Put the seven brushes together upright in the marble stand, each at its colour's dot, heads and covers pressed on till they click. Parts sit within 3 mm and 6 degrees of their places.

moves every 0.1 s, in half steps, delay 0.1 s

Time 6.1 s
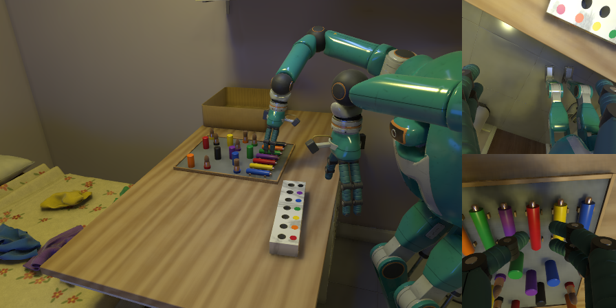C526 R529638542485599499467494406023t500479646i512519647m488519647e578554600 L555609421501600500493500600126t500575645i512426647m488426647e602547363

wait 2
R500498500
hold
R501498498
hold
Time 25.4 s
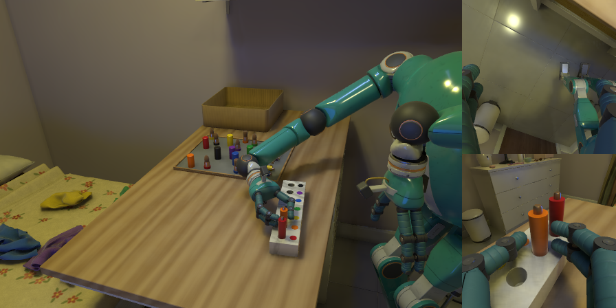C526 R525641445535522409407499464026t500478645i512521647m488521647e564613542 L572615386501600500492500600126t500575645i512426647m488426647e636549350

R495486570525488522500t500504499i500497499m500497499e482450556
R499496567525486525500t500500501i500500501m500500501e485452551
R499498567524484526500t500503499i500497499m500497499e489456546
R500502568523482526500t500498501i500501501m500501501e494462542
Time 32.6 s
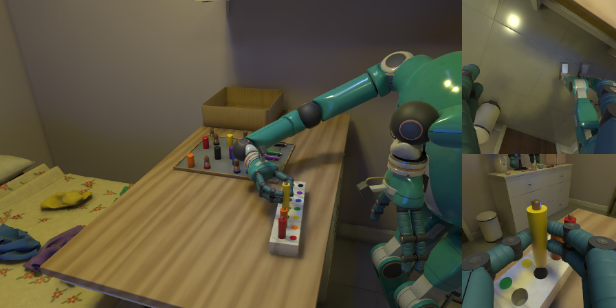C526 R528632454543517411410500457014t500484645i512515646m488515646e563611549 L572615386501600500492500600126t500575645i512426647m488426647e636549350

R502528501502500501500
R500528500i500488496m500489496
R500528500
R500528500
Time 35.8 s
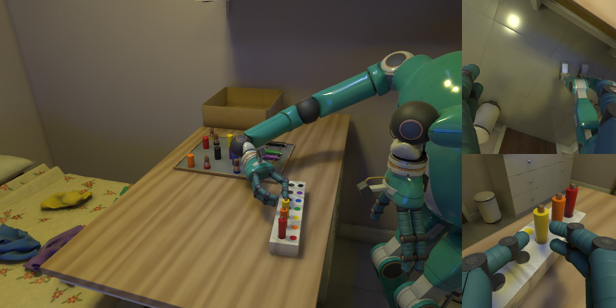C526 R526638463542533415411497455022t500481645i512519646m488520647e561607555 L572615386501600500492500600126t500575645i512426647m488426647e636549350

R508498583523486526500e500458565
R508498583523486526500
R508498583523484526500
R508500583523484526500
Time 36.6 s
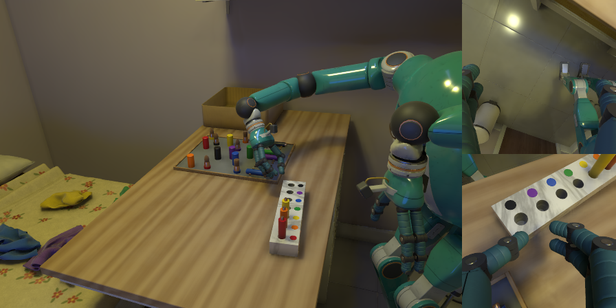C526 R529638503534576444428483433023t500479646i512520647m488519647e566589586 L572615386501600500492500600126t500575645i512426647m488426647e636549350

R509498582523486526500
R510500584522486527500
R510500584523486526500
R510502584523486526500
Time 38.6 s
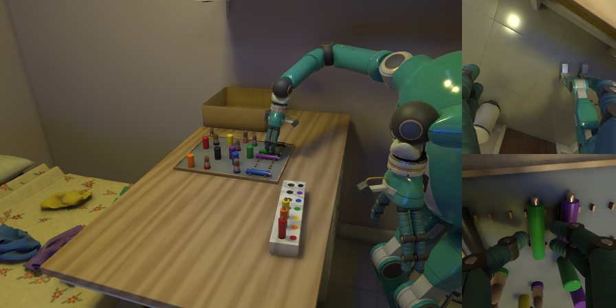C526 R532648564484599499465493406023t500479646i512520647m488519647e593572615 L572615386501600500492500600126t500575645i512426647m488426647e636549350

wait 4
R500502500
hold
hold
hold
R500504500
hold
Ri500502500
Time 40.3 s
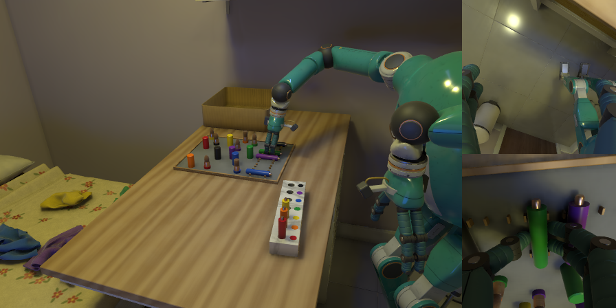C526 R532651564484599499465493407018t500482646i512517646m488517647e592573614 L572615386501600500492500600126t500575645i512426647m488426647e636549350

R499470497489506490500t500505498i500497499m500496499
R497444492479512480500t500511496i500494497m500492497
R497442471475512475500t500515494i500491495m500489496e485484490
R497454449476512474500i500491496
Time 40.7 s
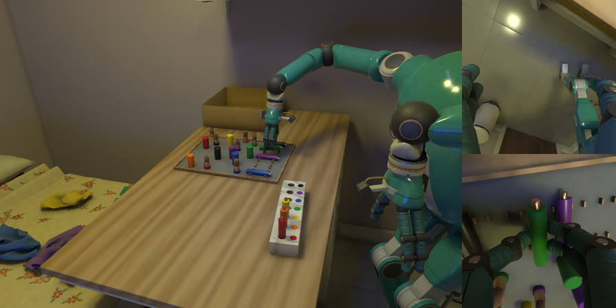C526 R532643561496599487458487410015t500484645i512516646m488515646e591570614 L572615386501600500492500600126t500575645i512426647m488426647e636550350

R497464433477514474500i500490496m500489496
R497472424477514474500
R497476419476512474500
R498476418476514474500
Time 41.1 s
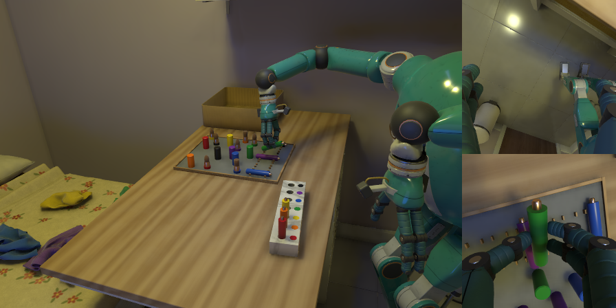C526 R531636547511595472447482417014t500484645i512516646m488515646e585573609 L572615386501600500492500600126t500575645i512426647m488426647e636550350

R498478418476514476500
R498482418476514476500e466520466
R498486418476514474500e467522464
R496488417476514474500e469528464
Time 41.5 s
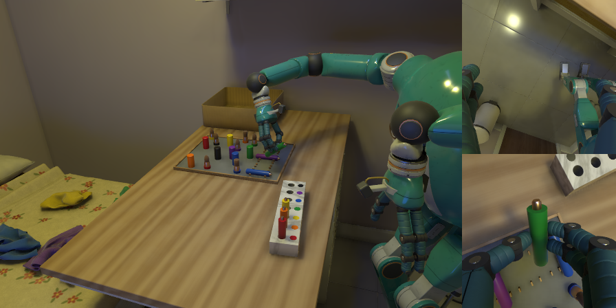C526 R531631526527583451433479428014t500484645i512516646m488515646e575579600 L572615386501600500492500600126t500575645i512426647m488426647e636549350

R496492417475514475500e472534463
R498492418476514476500e476534465
R499492416476514476500e477536463
R499494416475512475500e479538462
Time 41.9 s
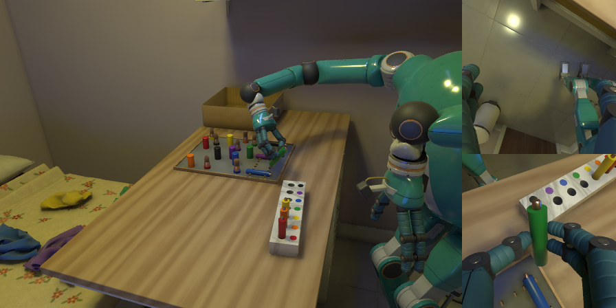C526 R531629508535567435423481439014t500484645i512516646m488515646e569586592 L572615386501600500492500600126t500575645i512426647m488426647e636550350

R499494416475514475500
R499500416477514474500
R499502416477514474500
R499506416476514474500
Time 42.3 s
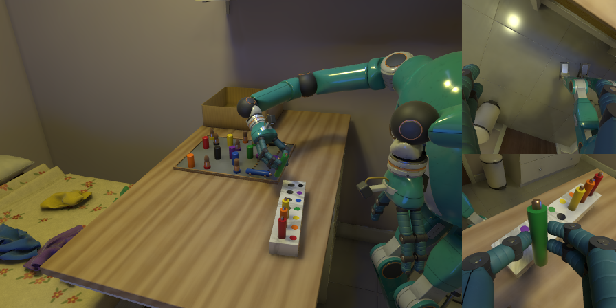C526 R531628491539549422415486449014t500484645i512516646m488515646e566593585 L572615386501600500492500600126t500575645i512426647m488426647e636550350

R501508417475514475500e495548454
R502510415476514476500e499550450
R500510414476514476500e507566443
R502510420477514474500e512568443
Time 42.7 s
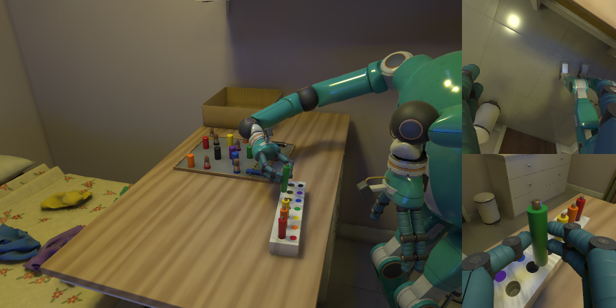C526 R531629470537524410408496461014t500484645i512516646m488515646e565608571 L572615386501600500492500600126t500575645i512426647m488426647e636549350

R501506451486510484500
hold
hold
R499502502
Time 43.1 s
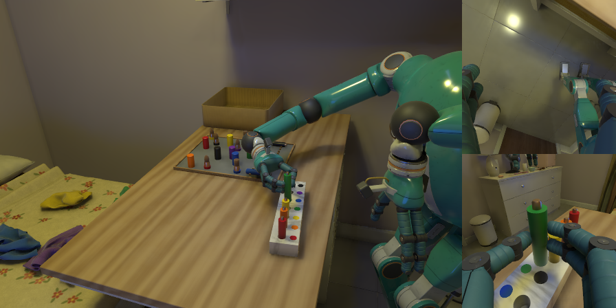C526 R531629463535515408406501465014t500484645i512516646m488515646e567613566 L572615386501600500492500600126t500575645i512426647m488426647e636549350

hold
R500502500
R501512503505500503500
R502524505511500506500
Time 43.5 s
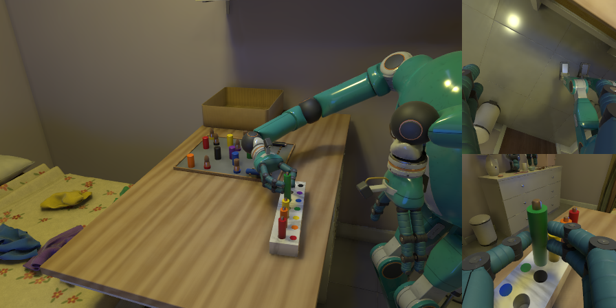C526 R531630464535516408406500465014t500484645i512516646m488515646e567613566 L572615386501600500492500600126t500575645i512426647m488426647e636549350

R500528504509500505500
R501528503
R502528501
R500528500502500501500
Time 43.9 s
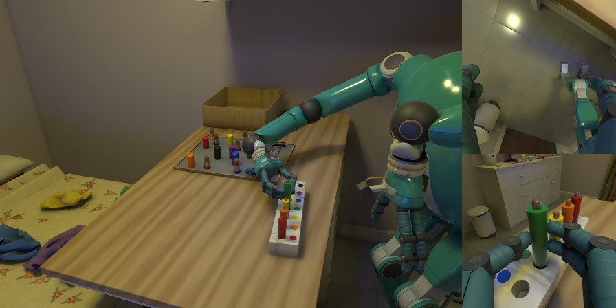C526 R531636464534521408406500465014t500484645i512516646m488515646e567613566 L572615386501600500492500600126t500575645i512426647m488426647e636549350

R500528500
R500528500
R500518500
R500506500
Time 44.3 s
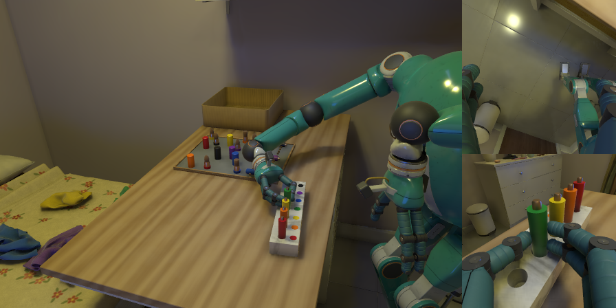C526 R531642464534522409406500465014t500484645i512516646m488515646e568616565 L572615386501600500492500600126t500575645i512426647m488426647e636549350

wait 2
R500500500t500506498i500495498m500495498
R500502500t500499500i500499500m500499500
Rt500499500i500502500m500502500
Rt500498500i500503500m500503500
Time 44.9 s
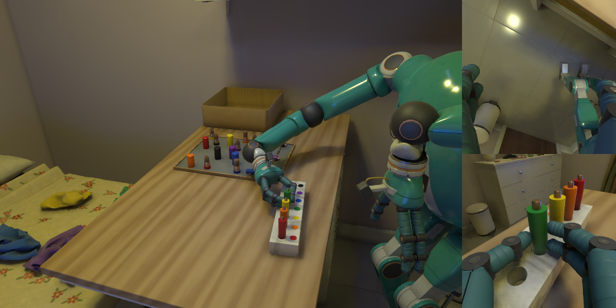C526 R531643464534522409406500465016t500483645i512516646m488516646e568616564 L572615386501600500492500600126t500575645i512426647m488426647e636549350

Rt500497500i500504500m500504500
hold
hold
R491480525512498504500i500499500m500500501
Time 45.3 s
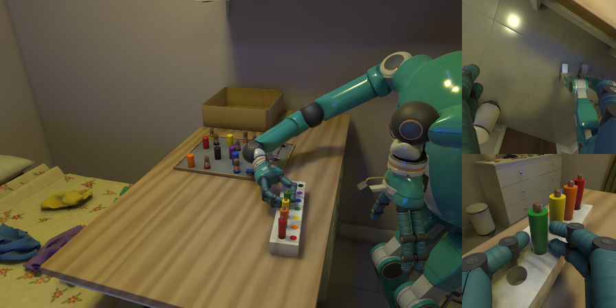C526 R531643464534522409406500465023t500480645i512520646m488520646e568616564 L572615386501600500492500600126t500575645i512426647m488426647e636549350

R481464549524496510500i500499500m500499500e479440543
R481470558526492518500m500499500e479432541
R489486551526488523500
R490494545524486524500
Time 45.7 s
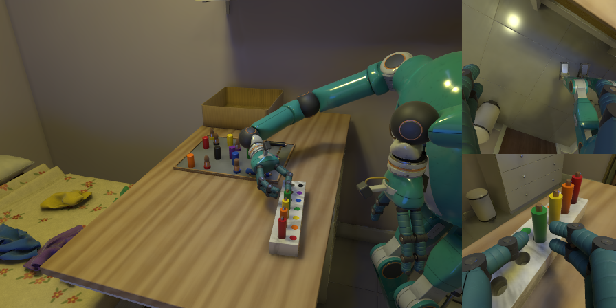C526 R529638473535537414408497462023t500479645i512519646m488519647e565607571 L572615386501600500492500600126t500575645i512426647m488426647e636550350

R492498541524484524500
R492500541524482524500
R494500542523482526500
R494500542523482526500
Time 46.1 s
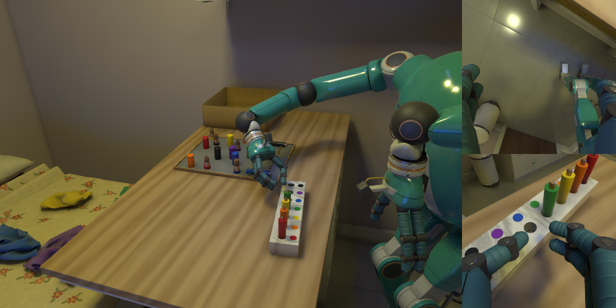C526 R527638482535558426414489450023t500479645i512519646m488519647e562597574 L572615386501600500492500600126t500575645i512426647m488426647e636549350

R494500542524484524500
R495498540524484524500
R495500540524484524500
R495500540524482524500e499462511
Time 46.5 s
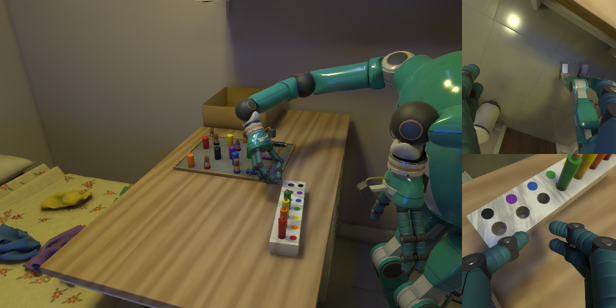C526 R525638493530577444425483436023t500479645i512519646m488519647e561588577 L572615386501600500492500600126t500575645i512426647m488426647e636549350

R494500542524482524500e499462511
R495500540523484526500e501466514
R495502540523484526500
R494500542524484524500
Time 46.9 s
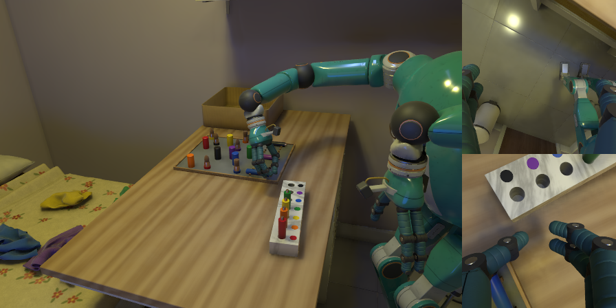C526 R524639501521589460436482426023t500479645i512519646m488519647e561582580 L572615386501600500492500600126t500575645i512426647m488426647e636549350

R494500542524484524500
R495502540524484524500
R495502540524482524500
R496502541524482524500
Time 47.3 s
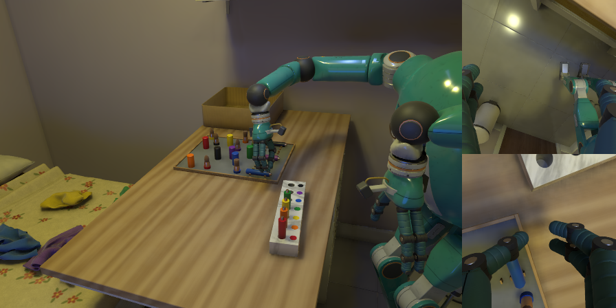C526 R522639511508597478449485416023t500479645i512519646m488519647e563577583 L572615386501600500492500600126t500575645i512426647m488426647e636549350

R496502543523484526500
R496502543523484526500
R496502538522484523500
R497502523514490512500
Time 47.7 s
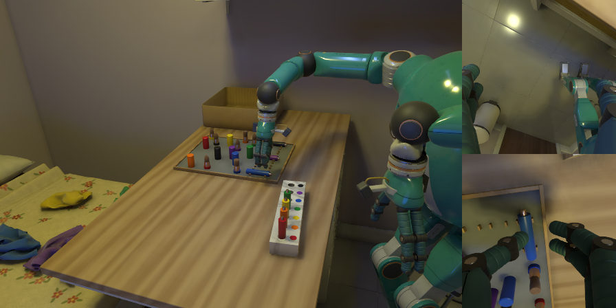C526 R521640520491599495462491408023t500479645i512519646m488519647e565573586 L572615386501600500492500600126t500575645i512426647m488426647e636549350

hold
hold
R501500498500500500500
R500504500
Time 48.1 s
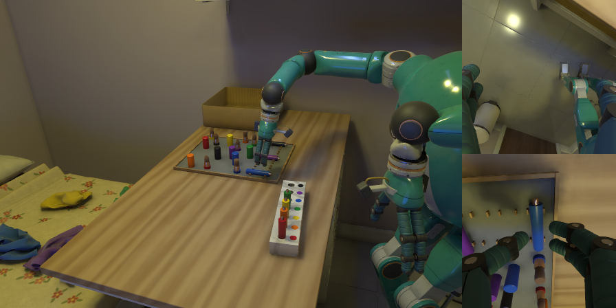C526 R520640523485599500467495406023t500479645i512519646m488519647e565572587 L572615386501600500492500600126t500575645i512426647m488426647e636549350

R489530503
R481556506e494522490
R486560506
R492544503
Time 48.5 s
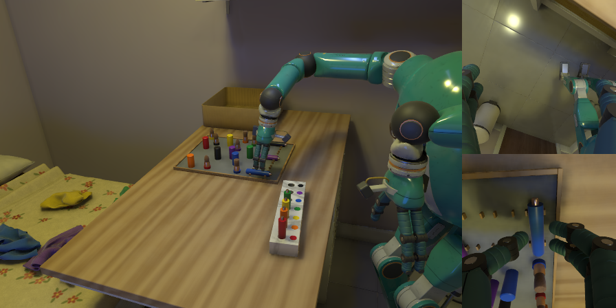C526 R518648524486599500467495406023t500479645i512519646m488519647e564576586 L572615386501600500492500600126t500575645i512426647m488426647e636549350

R497524501
hold
hold
hold
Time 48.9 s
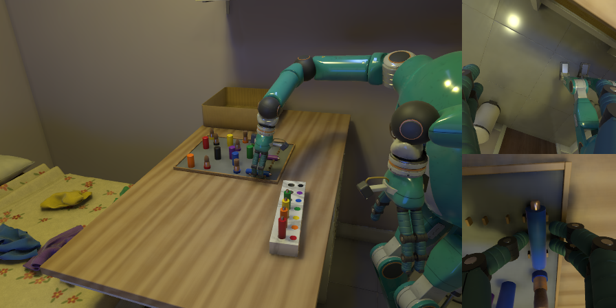C526 R517652524485599500467495406023t500480645i512519646m488519647e564578586 L572615386501600500492500600126t500575645i512426647m488426647e636549350

Rt500504501i500496501m500495500
hold
Rt500505500i500495500m500495500
R498498499498502499500t500503499i500498499m500498499
R498472499489508490500t500508497i500495498m500494498
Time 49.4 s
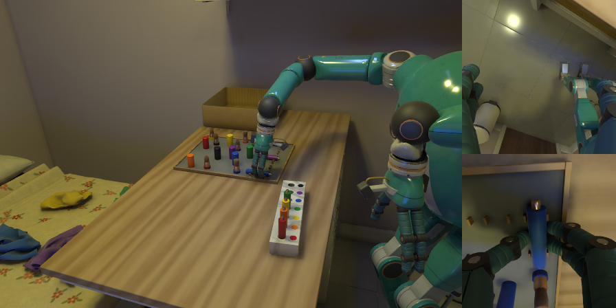C526 R517652524485599500467495406017t500481646i512516647m488516647e564578586 L572615386501600500492500600126t500575645i512426647m488426647e636549350

R500446496479512480500t500513494i500492496m500491496
R504442488474516477500t500514494i500491496m500490496
R507454479475516475500t500510497i500493498m500491497
R509466471475516475500t500509497
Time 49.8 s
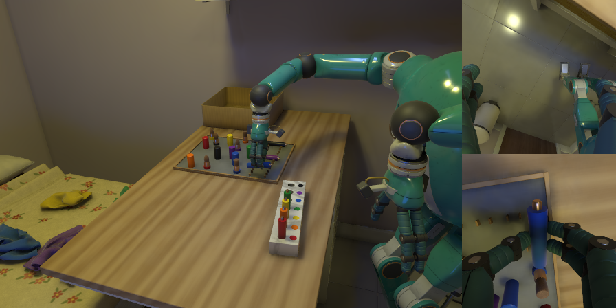C526 R518642522499599486456487411015t500483645i512515646m488515646e565576587 L572615386501600500492500600126t500575645i512426647m488426647e636549350

R510472464475516475500
R511476463475516475500
R511478463475514475500
R513482462475514475500e498512495
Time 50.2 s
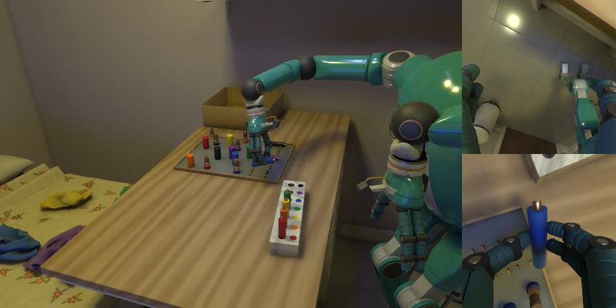C526 R521635513516592465442480421015t500483645i512515646m488515647e564578586 L572615386501600500492500600126t500575645i512426647m488426647e636549350

R513484462475516475500
R512486461475516475500
R512488461475516475500
R512488459475516475500
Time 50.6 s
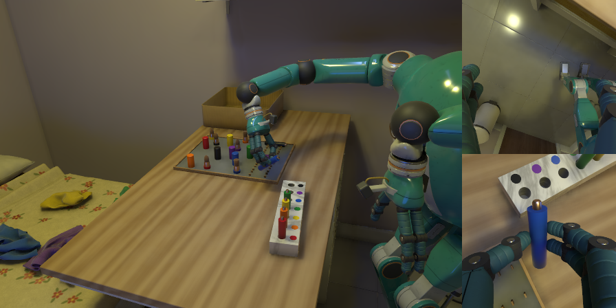C526 R523632505526581448431478431015t500483645i512515646m488515647e564581585 L572615386501600500492500600126t500575645i512426647m488426647e636549350

R514490460475516475500
R515492458474516477500
R512494459474516477500
R513496457475516475500
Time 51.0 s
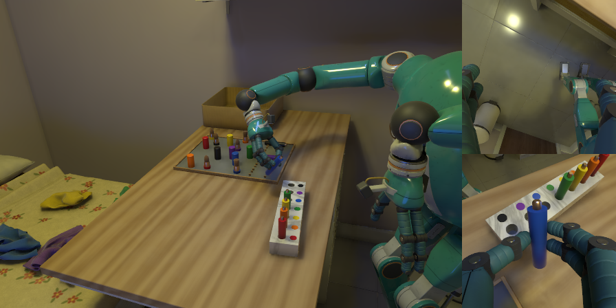C526 R527629496532564430419480445015t500483645i512515646m488515647e565588584 L572615386501600500492500600126t500575645i512426647m488426647e636549350

R515498458475516475500e506534497
R515500458475516475500
R515502458475516475500
R516506457475516475500
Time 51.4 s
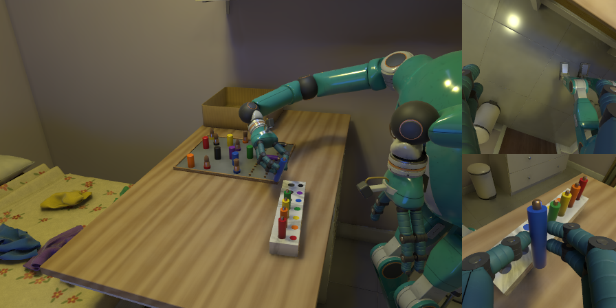C526 R530628485533541415409488460015t500483645i512515646m488515647e567598583 L572615386501600500492500600126t500575645i512426647m488426647e636549350

R514508456475516475500
R516510457475516475500e525572484
R516510461475514478500e530576482
R509508475484510487500e520548488
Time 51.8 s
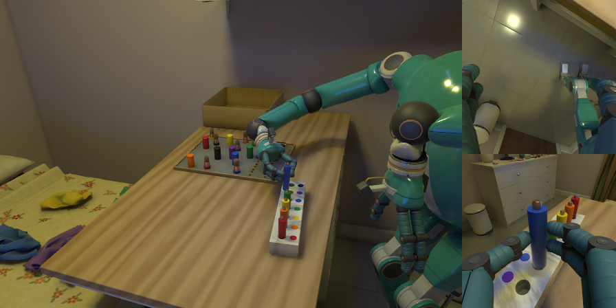C526 R533629477529521406405498470015t500483645i512515646m488515647e571608581 L572615386501600500492500600126t500575645i512426647m488426647e636549350

R503502490e507518495
R501498498500500500500
hold
R500502500
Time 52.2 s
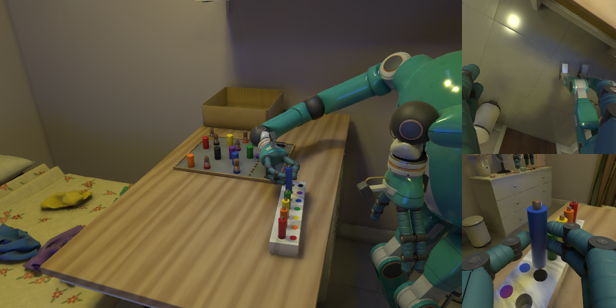C526 R534630474527515405404500473015t500483645i512515646m488515647e573615580 L572615386501600500492500600126t500575645i512426647m488426647e636549350

R500514500501500503500
R502526501500500504500
R502530501
R499528502501500503500
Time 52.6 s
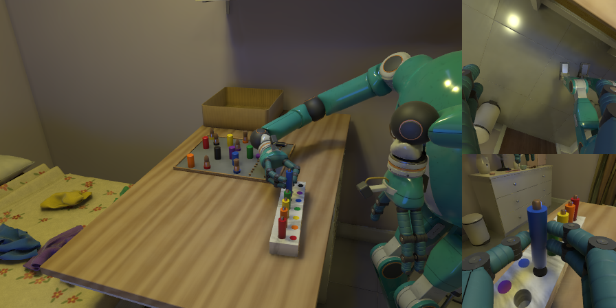C526 R534633474527516405404498473015t500483645i512515646m488515647e574616579 L572615386501600500492500600126t500575645i512426647m488426647e636549350

R500526500
R502528501
R500530500
R500526500
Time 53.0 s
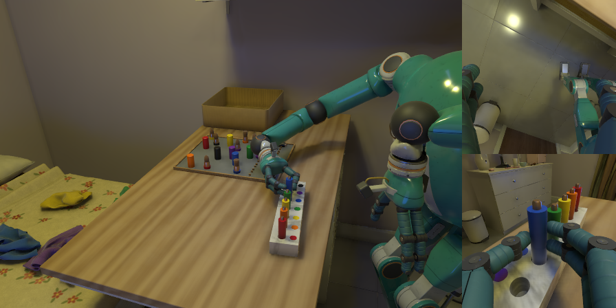C526 R534640475526516405404497473015t500483645i512515646m488515647e575619578 L572615386501600500492500600126t500575645i512426647m488426647e636549350

R500516500
hold
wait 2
R500502500t500505499i500496499m500495499
Rt500501500i500499500m500499500
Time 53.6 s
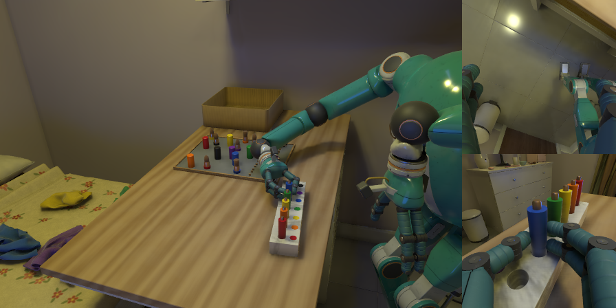C526 R534642475526516405404497473015t500483645i512515646m488515647e576620576 L572615386501600500492500600126t500575645i512426647m488426647e636549350

R500502500t500499500i500502500m500501500
Rt500498500i500503500m500503500
Rt500496500i500504500m500504500
Ri500504500m500504500
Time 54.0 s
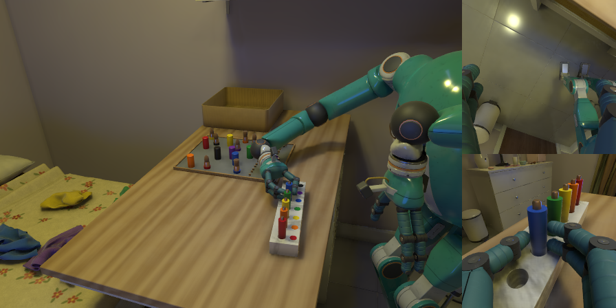C526 R534643475526517405404497473019t500481646i512517647m488517647e576621576 L572615386501600500492500600126t500575645i512426647m488426647e636549350

Rm500504500
hold
hold
hold
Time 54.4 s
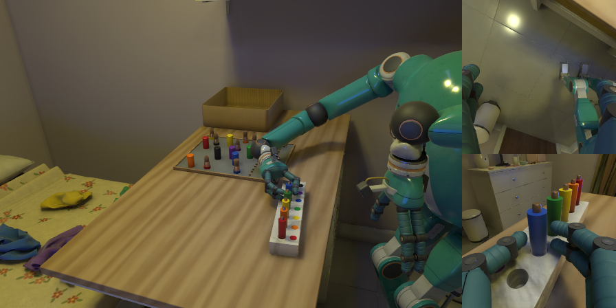C526 R534643475526517405404497473026t500478646i512521647m488521647e576621576 L572615386501600500492500600126t500575645i512426647m488426647e636549350

hold
R492480528514500503500t500501500i500498500m500498500
R486462556527498510500e482432552
R488466566529492518500e481424549
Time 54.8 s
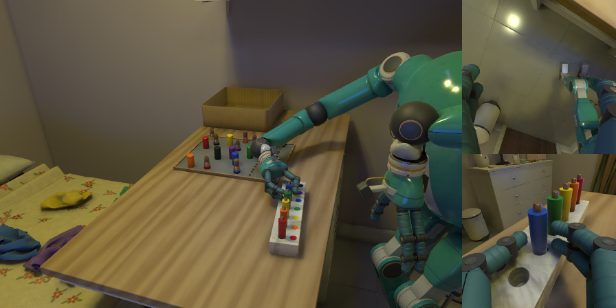C526 R534641477526521406404498473026t500478646i512521647m488521647e575618579 L572615386501600500492500600126t500575645i512426647m488426647e636549350

R496488563527486521500e487440534
R499496558526482523500e490450527
R499498558526482523500e492454523
R497498557524482524500e496456520
